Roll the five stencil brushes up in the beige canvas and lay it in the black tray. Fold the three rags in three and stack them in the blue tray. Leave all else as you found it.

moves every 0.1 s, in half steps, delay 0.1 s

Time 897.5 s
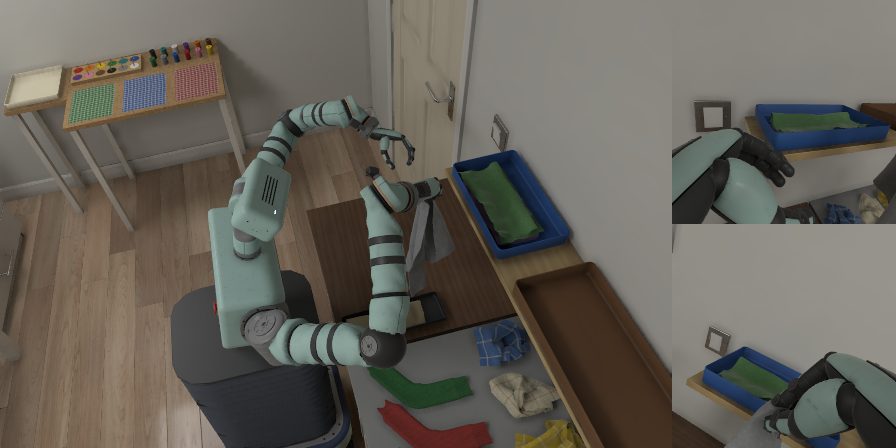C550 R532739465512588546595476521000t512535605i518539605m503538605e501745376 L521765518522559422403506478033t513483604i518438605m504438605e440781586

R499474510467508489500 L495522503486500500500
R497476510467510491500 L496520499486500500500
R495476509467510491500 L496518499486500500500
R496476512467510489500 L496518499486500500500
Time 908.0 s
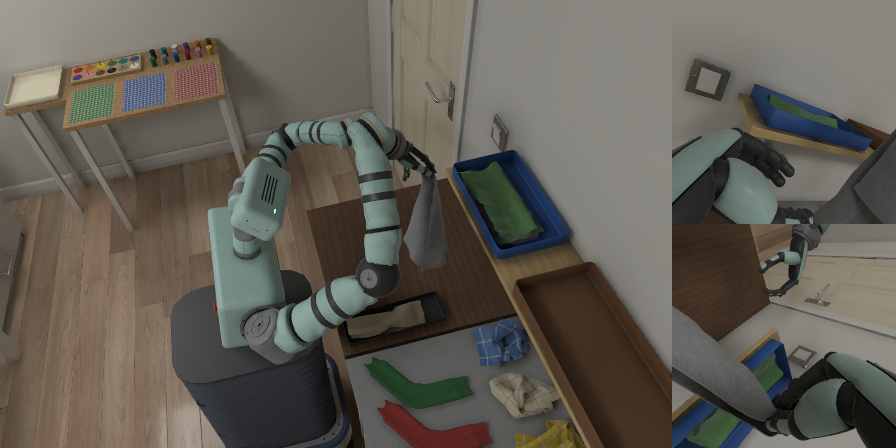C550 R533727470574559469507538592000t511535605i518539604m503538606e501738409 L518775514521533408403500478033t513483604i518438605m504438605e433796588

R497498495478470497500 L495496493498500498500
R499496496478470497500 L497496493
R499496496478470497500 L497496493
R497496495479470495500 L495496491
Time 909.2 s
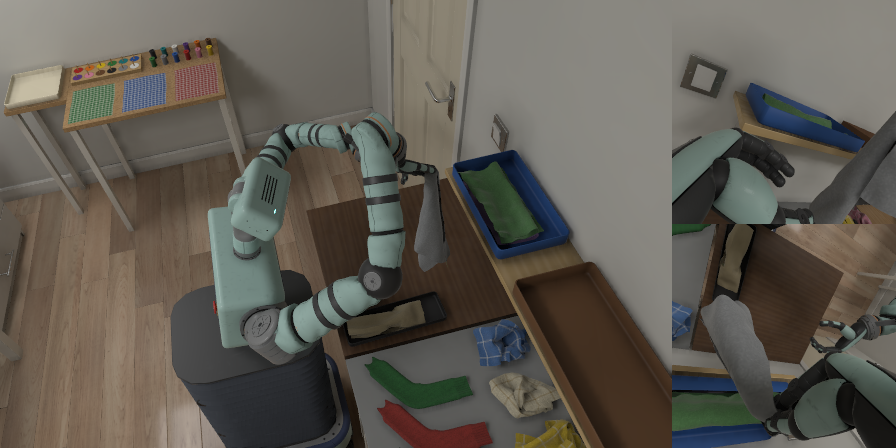C550 R534726470591542504462577552000t511535605i518539604m503539606e501739408 L516775511522529407403501477033t513483604i518438605m504438605e433797588

R499496494481472493500 L497496493498500500500
R499496494481470493500e499498496 L495496493
R499496494481470493500e497494493 L495496493498500498500
R499496494483470493500 L497496492
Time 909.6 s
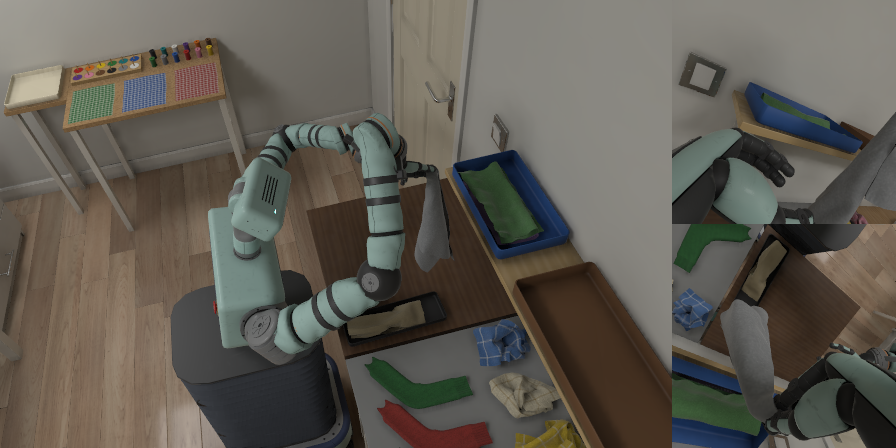C550 R534726470591539516457584533000t511535605i518539604m503539606e501738407 L516774510522528406403500477033t513483604i518438605m504438605e433797588

R499496494483470493500e497494493 L497496492498500500500
R499496494482474495500 L497498492
R497494495488484496500
hold
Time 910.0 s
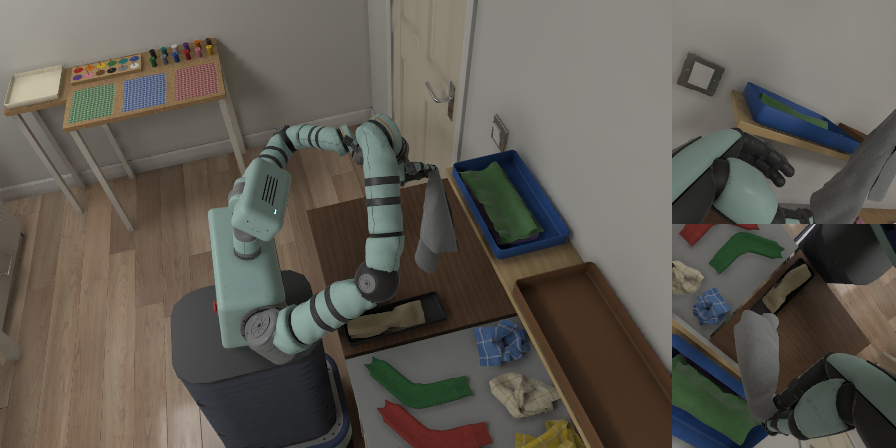C550 R534726470587539531456589510000t511535605i518539604m502539606e499736406 L516774509522526406403501477033t513483604i518438605m504438605e433798588

R498498498
L498496498
hold
hold
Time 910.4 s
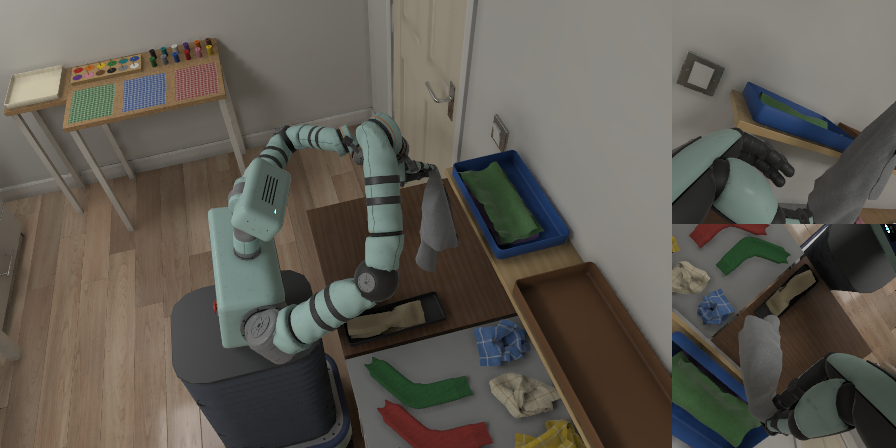C550 R534726470586539532457590509000t511535605i518539604m502539606e500736406 L516774509522526406403501477033t513483604i518438605m504438605e433798588

R499496494 L499496496
R499496492 L499496494
hold
hold
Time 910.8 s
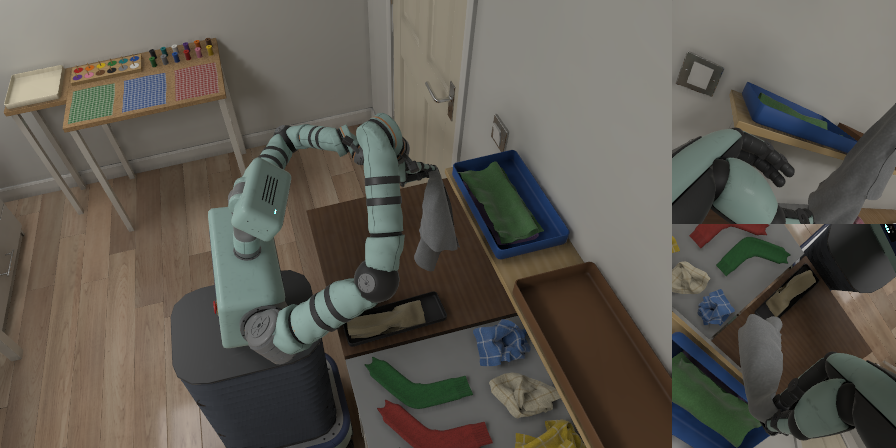C550 R534726470587539532457590509000t511535605i518539604m502539606e500736405 L516774509522526406403501477033t513483604i518438605m504438605e434798587

hold
R496498497
hold
L499492494498498500500t500497500i500503500m500503500
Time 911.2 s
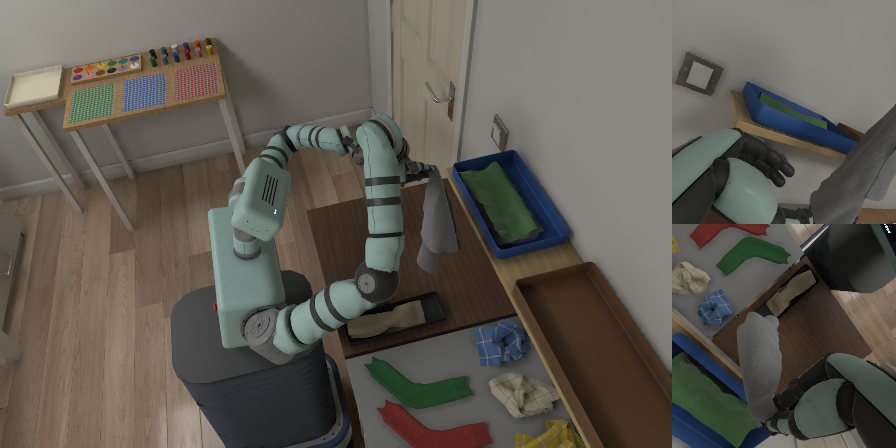C550 R534726470587539532457590509000t511535605i518539604m502539606e500736405 L516774508522526406403501477033t513483604i518438605m504438605e434798587

L501468476494494497500t500496500m500501500
L506444458492488497500t501489498i500507498m500503499
L509438453492484497500t500499500i500502500m500501500
L509440451490484497500t500493499i500506499m500504499
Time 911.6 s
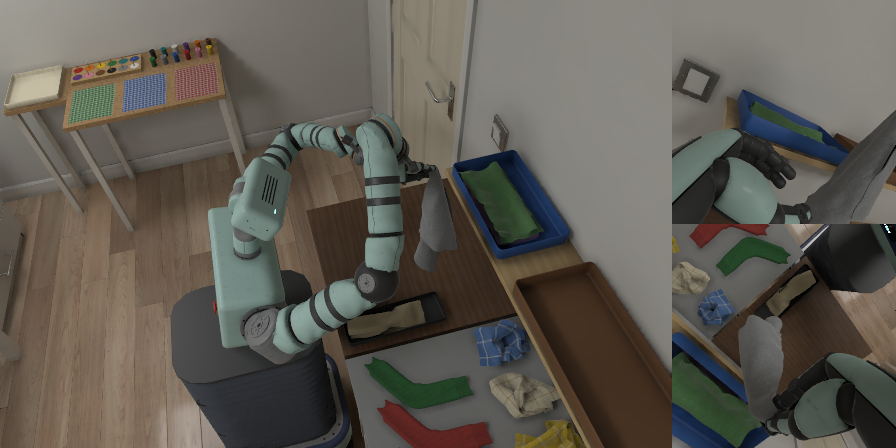C550 R534726470587539532457590509000t511535605i518539604m502539606e500736405 L518765502530521407405501470022t513476603i518443604m504441605e442793585

L509444453490484497500t499504501i500497501m500499500
L511450453491484495500i500498501m500500501
L511456453491484495500m500499501
L509462453490484497500t500501500i499500500
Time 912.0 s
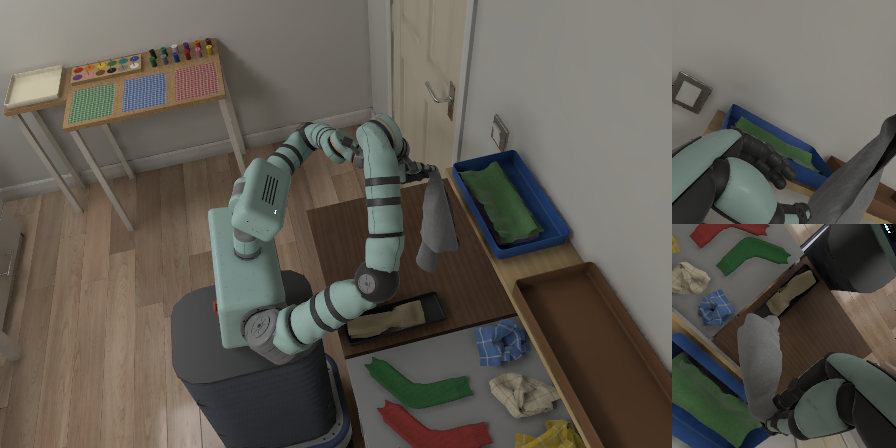C550 R534726470587539532457590509000t511535605i518539604m502539606e500736405 L521755493540514409408501460025t513479604i518442606m504441605e453790580

L511466453490486497500i500501499m500502499
L513470453492488497500
L513474453494488497500m500501500
L513478455494486497500e555498443
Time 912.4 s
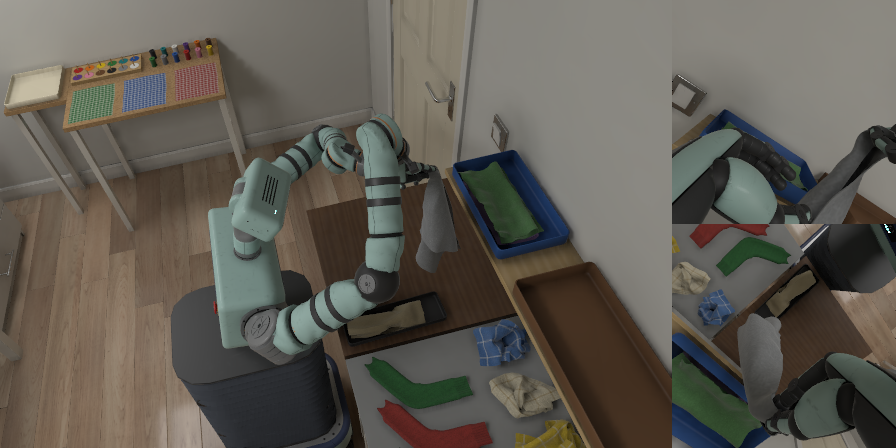C550 R534726469587539532457590509000t511535605i518539604m502539606e500736405 L524748482550507414414500450024t512479604i518443605m504442605e469784568

L513482455495486495500e553508439
L512484457497490495500e550522433
L506490475498494498500e533522454
Le511512483
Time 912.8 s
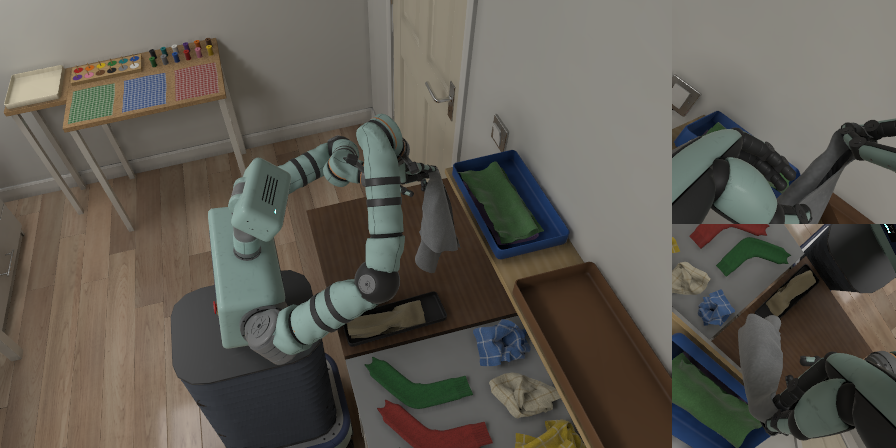C550 R534726469587539532457590509000t511535605i518539604m502539606e500736405 L527745474557504418418501443024t512479604i518443605m504442605e477786557

hold
L496496501
hold
hold
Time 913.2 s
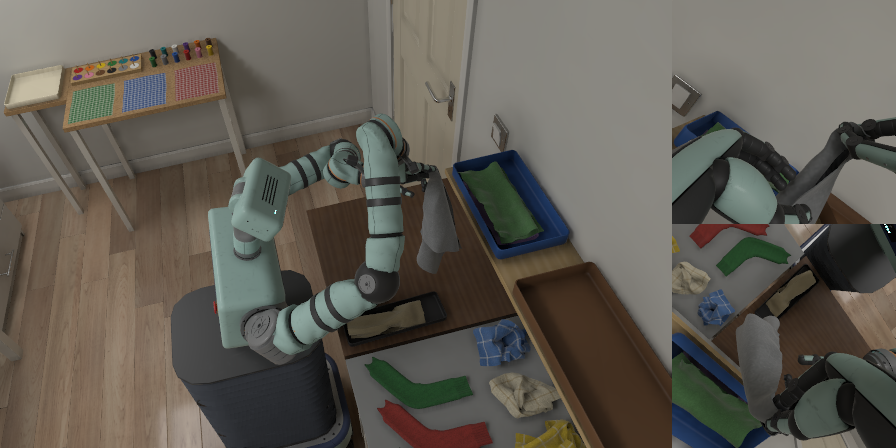C550 R534726469587539532457590509000t511535605i518539604m502539606e500736405 L527745474557503418418501443024t512479604i518443605m504442605e479787555

hold
hold
hold
hold
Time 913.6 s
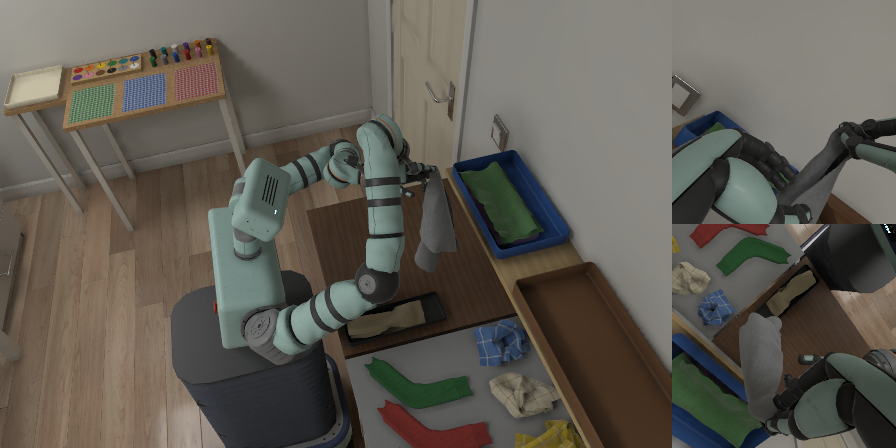C550 R534726469587539532457590509000t511535605i518539604m502539606e500736405 L527745474557504418418501443024t512479604i518443605m504442605e479787555

hold
hold
hold
hold
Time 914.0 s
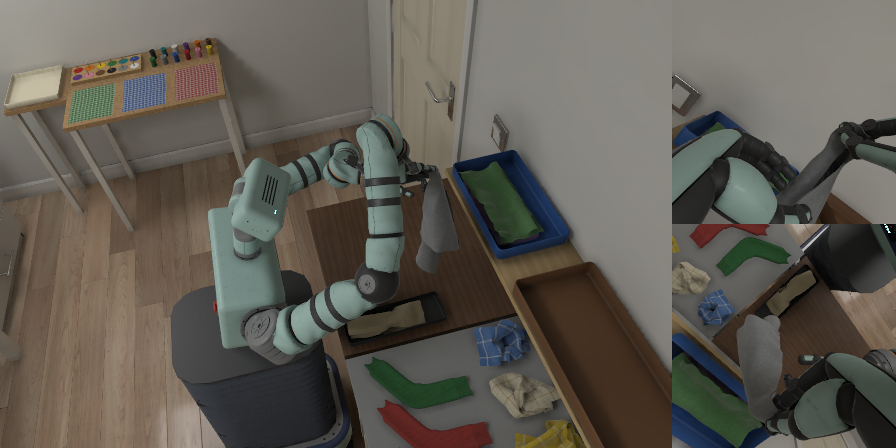C550 R534726469587539532457590509000t511535605i518539604m502539606e500736405 L527745474557504418418501443024t512479604i518443605m504442605e479787555

hold
hold
hold
hold
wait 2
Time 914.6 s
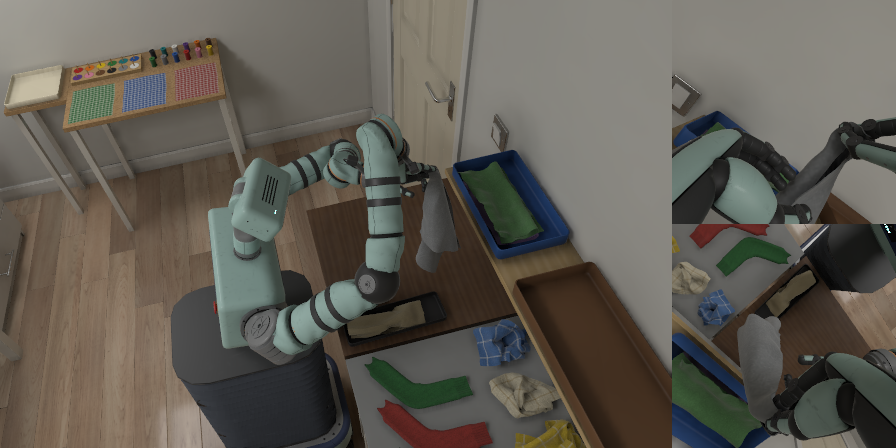C550 R534726469587539532457590509000t511535605i518539604m502539606e500736405 L527745474557504418418501443024t512479604i518443605m504442605e479787555

hold
hold
hold
L501496492e506508489
L502496484e513512478
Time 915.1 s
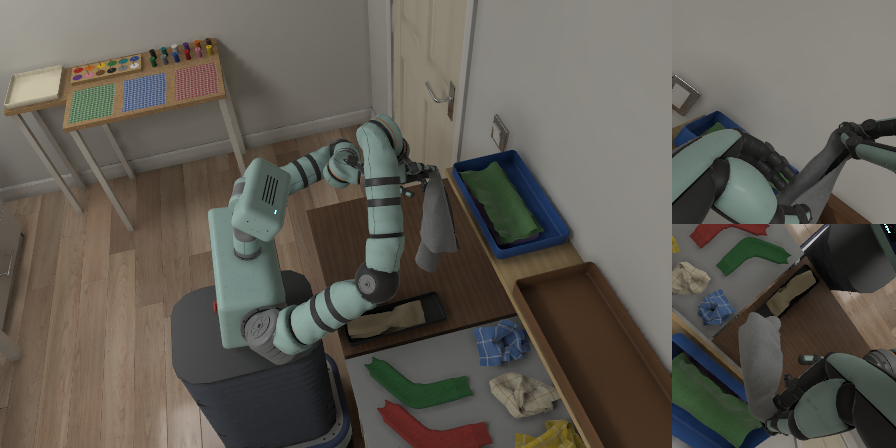C550 R534726469587539532457590509000t511535605i518539604m502539606e500736405 L527745474557504418418501443024t512479604i518443605m504442605e479787555

L503496480e516514474
L503496480e514516472
L503496480e512516471
L503498482e512516473
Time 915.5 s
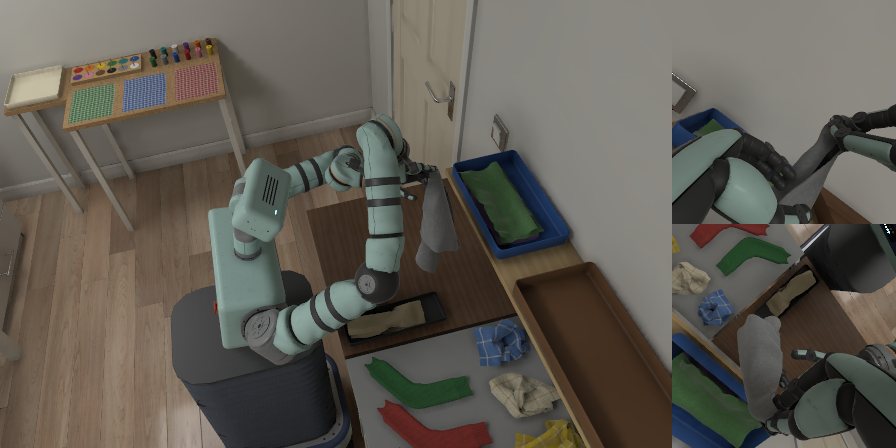C550 R534726469587539532457590509000t511535605i518539604m502539606e500736405 L529745471557504418418501443024t512479604i518443605m504442605e482790550

L501500482e512518475
L500500484e510516475
L499498490e504512484
L499498496
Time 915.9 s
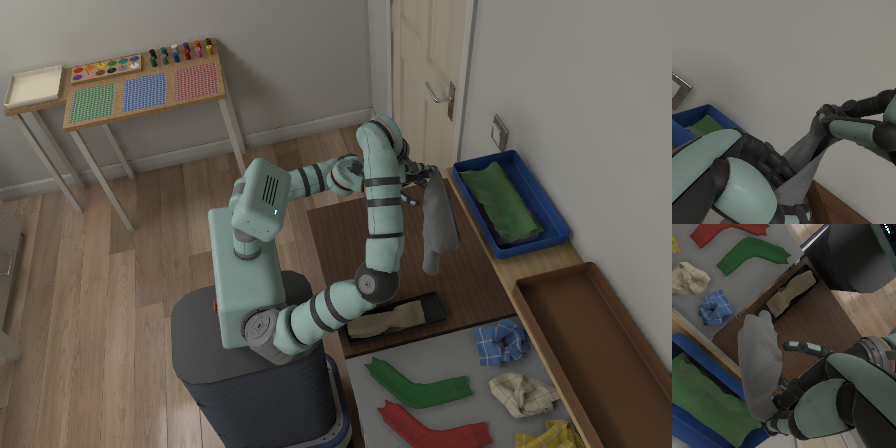C550 R534726469587539532457590509000t511535605i518539604m502539606e500736405 L530745467557504418418501443024t512479604i518443605m504442605e484793544

hold
hold
hold
hold
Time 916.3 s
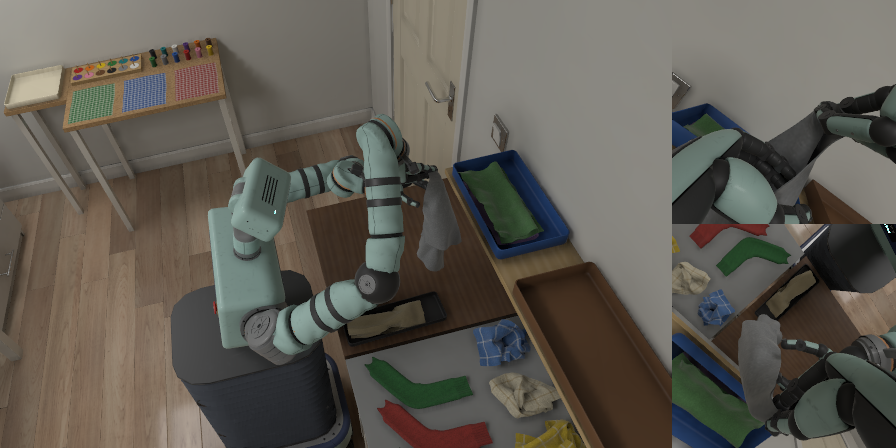C550 R534726469587539532457590509000t511535605i518539604m502539606e500736405 L530745466557504418418501443024t512479604i518443605m504442605e484793543

L498498502
hold
hold
hold
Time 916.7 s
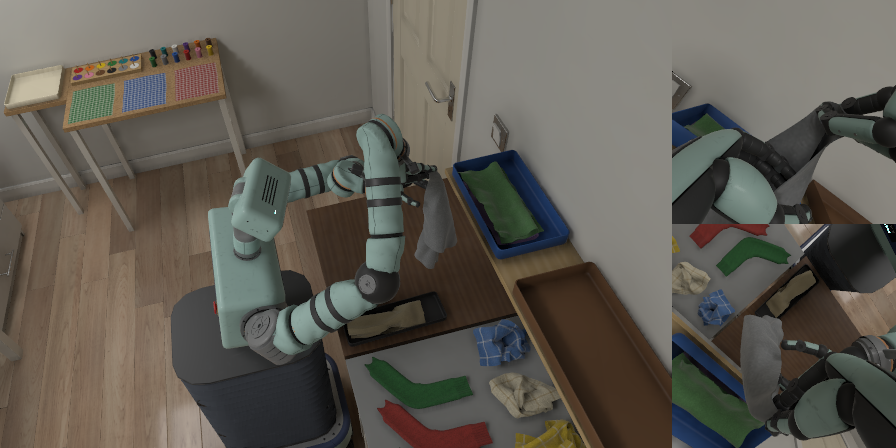C550 R534726469587539532457590509000t511535605i518539604m502539606e500736405 L530745467557504418418501443024t512479604i518443605m504442605e484793543

hold
hold
hold
hold
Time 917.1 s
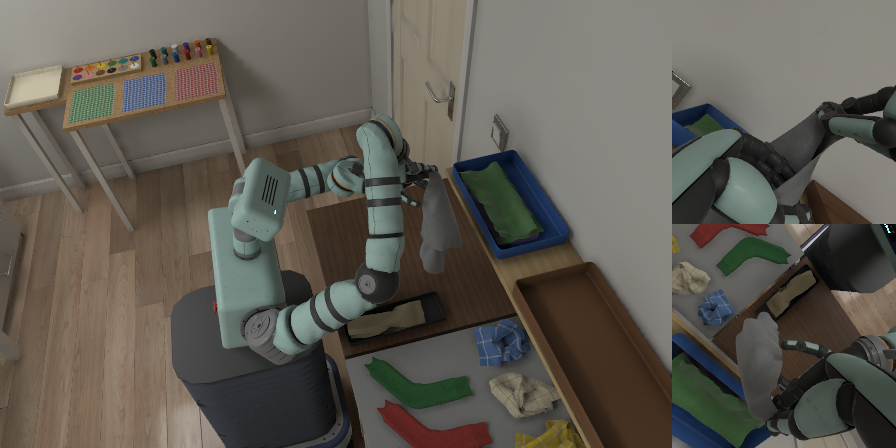C550 R534726469587539532457590509000t511535605i518539604m502539606e500736405 L530745467557504418418501443024t512479604i518443605m504442605e484793543

hold
hold
hold
hold
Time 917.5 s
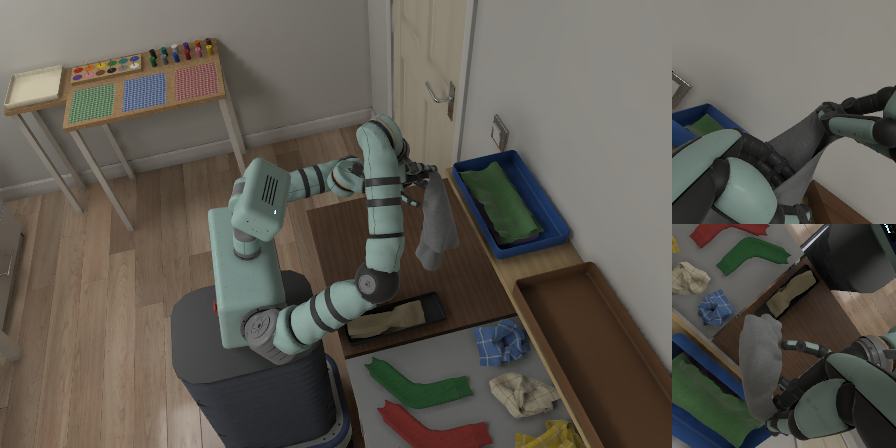C550 R534726469587539532457590509000t511535605i518539604m502539606e500736405 L530745467557504418418501443024t512479604i518443605m504442605e484793543

hold
hold
hold
hold
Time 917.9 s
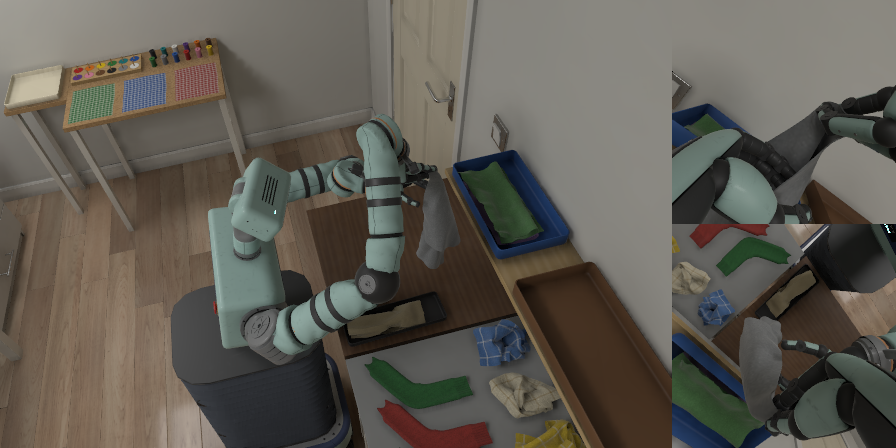C550 R534726469587539532457590509000t511535605i518539604m502539606e500736405 L530745467557504418418501443024t512479604i518443605m504442605e484793543

hold
hold
hold
hold
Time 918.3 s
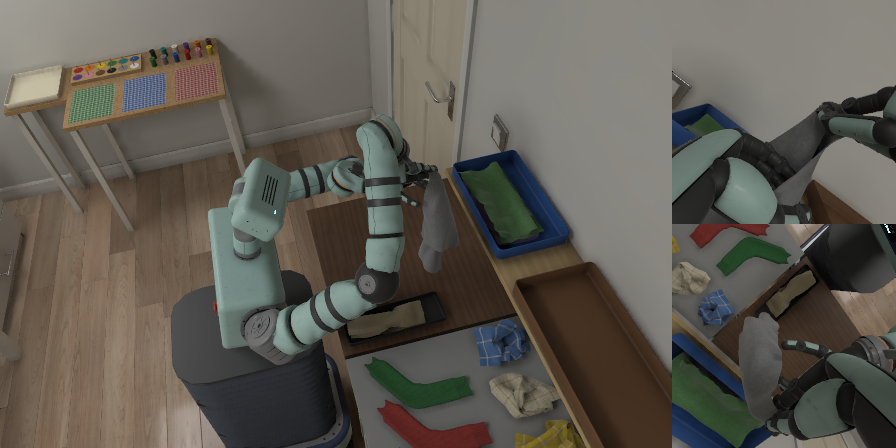C550 R534726469587539532457590509000t511535605i518539604m502539606e500736405 L530745467557504418418501443024t512479604i518443605m504442605e484793543

hold
hold
hold
hold
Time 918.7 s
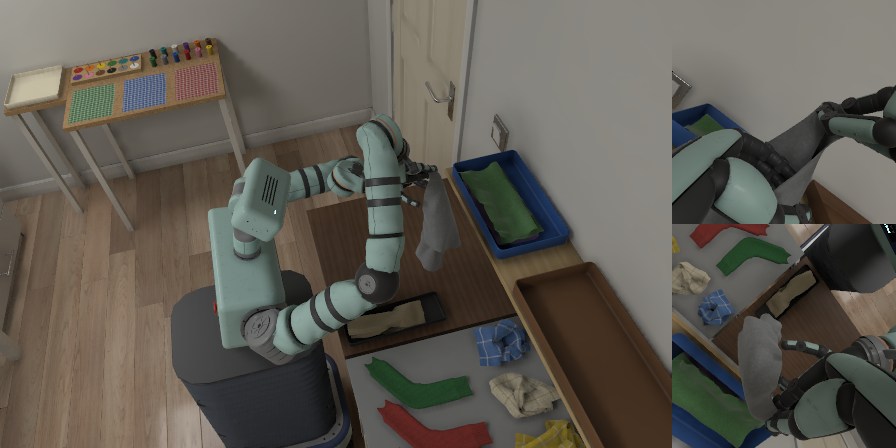C550 R534726469587539532457590509000t511535605i518539604m502539606e500736405 L530745467557504418418501443024t512479604i518443605m504442605e484793543

hold
hold
hold
hold
